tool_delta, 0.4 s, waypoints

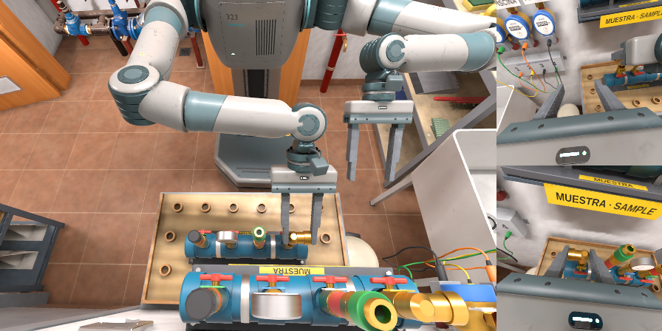R 90 581 96, -1 68 -73, -100 0 2, 50. L 259 540 228, -2 61 -79, -100 -1 2, 76. Base. Camera 796, -4 90 43, 100 4 0

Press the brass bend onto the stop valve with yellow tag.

R501503500500500500490 L501502500500500500500 B500500500
